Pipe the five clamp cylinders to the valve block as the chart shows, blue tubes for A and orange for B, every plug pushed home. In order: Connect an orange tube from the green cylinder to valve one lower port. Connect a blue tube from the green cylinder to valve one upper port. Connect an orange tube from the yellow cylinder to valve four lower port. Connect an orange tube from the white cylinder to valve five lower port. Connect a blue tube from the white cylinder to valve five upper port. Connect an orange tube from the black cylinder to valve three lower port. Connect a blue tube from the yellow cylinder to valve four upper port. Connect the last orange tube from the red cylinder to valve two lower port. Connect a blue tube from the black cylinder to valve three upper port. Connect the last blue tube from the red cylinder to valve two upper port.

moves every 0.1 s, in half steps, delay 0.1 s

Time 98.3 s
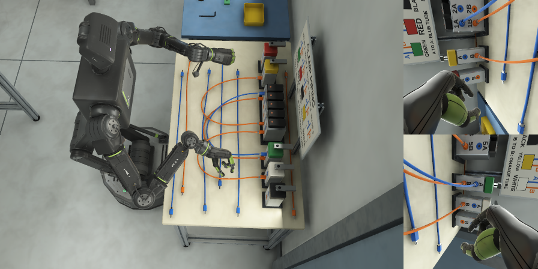C565 R525868377527563427594498534013t515527625i515567625m506543574r490540566l479539560e440860350 L532869529532562571408502540014t515473624i515433626m506456574r490460566l478461560e442863551

R475516498499536498500 L479514592502466499500
R479528497499536498500e511516535 L481526579502468499500
R486548499499532498500 L487546553502470499500
R494564500499526498500 L495562528502474499500
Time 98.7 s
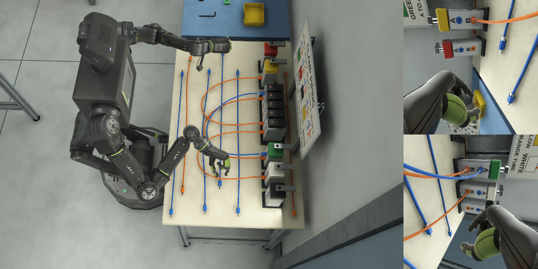C565 R520873376508562422600497508013t515527625i515567625m506543574r490540566l479539560e442864358 L527873549514562577401503516014t515473624i515433626m506456574r490460566l478461560e436863555

R497562500498518501500 L499558508502482499500
R499542498500510500500 L500538500502490499500
R497520500500504500500 L497518497
R497504500500502500500 L496504498500498500500
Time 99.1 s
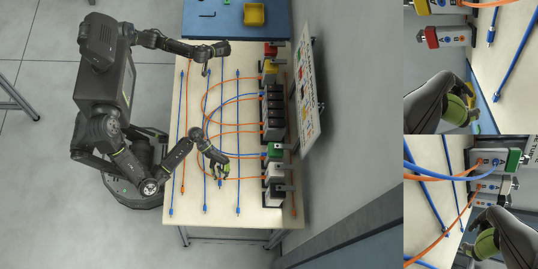C565 R519885376498561421600497496013t515527625i515567625m506543574r490540566l479539560e441868364 L527885551505561579400503504014t515473624i515433626m506456574r490460566l478461560e435867551

hold
L499498498
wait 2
R497500497 L499496498
L497496497
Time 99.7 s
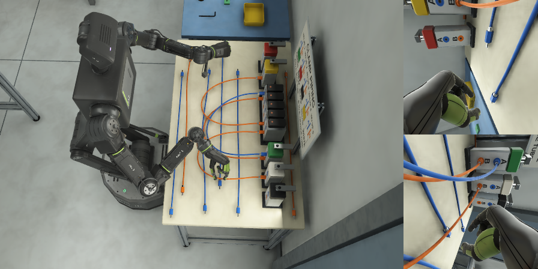C565 R519885376498561421600497495013t515527625i515567625m506543574r490540566l479539560e441868364 L527885551505562579400503503014t515473624i515433626m506456574r490460566l478461560e435867550

hold
R499498498 L499498498
hold
hold
R501512492 L498512491t500497499i501504499
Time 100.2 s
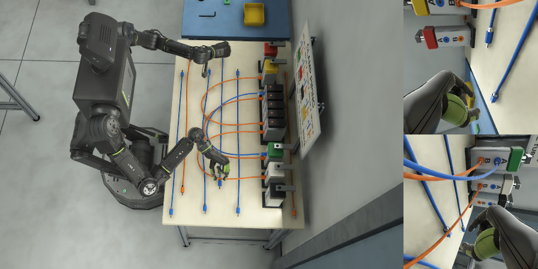C565 R519885376498561421600497495013t515527625i515567625m506543574r490540566l479539560e441868364 L527885550505562579400503503014t515473624i515433626m506456574r490460566l478461560e435867550

R500530484502498499500 L500530484502502499500t501487497i502514496m500500498r500499498l501500498
R498546483 L498546483t500496499i500505499m499500500r500499500l501500500
R500552487 L498552486500502500500t501487496i502513496m500500498r500500498l500500498
R499544493499498498500 L498544491t500501501i500499501m500500501r500500501l500500501
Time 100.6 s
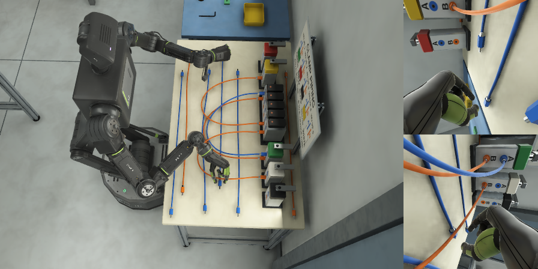C565 R520893373499562421600497496013t515527625i515567625m506543574r490540566l479539560e438869363 L527893548505561579400503504002t516466623i516442623m506456573r490459565l479461559e433870547

R498528501 L497528497t501489497i502510497m500500498r500500499l500500499
R498512504 L497514500t499508503i498490503m500500502r500500502l500500501
R499504508 Lt499508503i498490503l500500501
R499502511 Lt499510503i497489503
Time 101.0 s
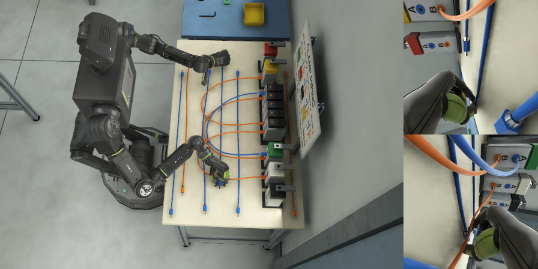C565 R520898373500561421600496497014t514527625i515568625m506543574r490540566l479539560e437870364 L527898547506561579400503505000t515464623i516442624m506456573r490460565l479461559e433870546

R499500514i500498500 Lt500505501i499496501
R497500518 Lt501503501i500500499
R497498524t503499499 Lt501502500i500501499
R498498523
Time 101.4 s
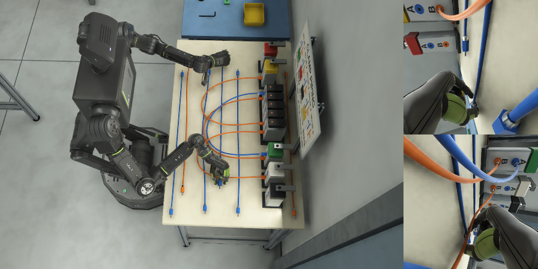C565 R520898376500561421600496497013t513527625i515568625m506543574r490540566l479539560e438871366 L527898547506561579400503505009t514471625i515437625m506456575r490460566l479461560e433870546

R499500517t503499500 Lt502501500
R498500510t503500500i500498500
Rt503500501
Rt504500501i500498500 Lt502500500
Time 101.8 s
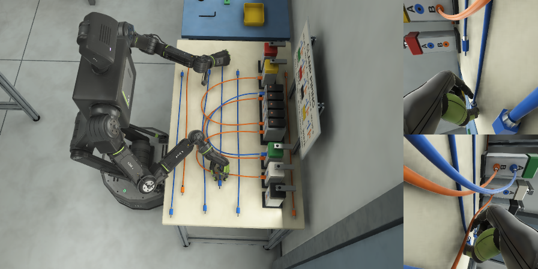C565 R520898380500561421600496497014t514526624i515567626m506543574r490540566l479539560e439872368 L527898547506561579400503505009t514471625i515437625m506456575r490460566l479461560e433870546

Ri500498500
Rt503505500i501493500 Lt502495500i501503501
R499500498t501505500 Lt501495500i500503501
R499498498t501506500i501493500e505496493 Lt501494500i500505500
Rt501505500i501493500 Lt501494500i501507500
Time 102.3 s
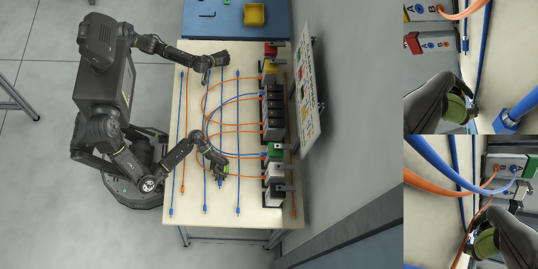C565 R520898380500561421600496497008t514530625i516562626m506543574r490540566l479539560e439871368 L527898547506561579400503505005t514467625i516439626m506456574r490460566l479461560e433870546

Rt501505500i501493500 Lt501495500i501507500
Rt501505500i501492500 Lt501494500i501507500
Rt501505500i501492499 Lt501497499i501505498
Rt501501499 Lt501492497i501510496m500500498r500500498l500500499
